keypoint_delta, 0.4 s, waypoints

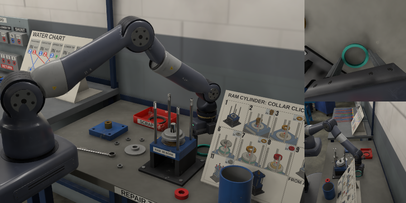R 183 651 1196, 0 100 0, 90 0 43, 78. Base. Camera 665, -1 36 93, 100 2 0

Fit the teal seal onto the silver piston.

R500358500513499506488499495 B500500500
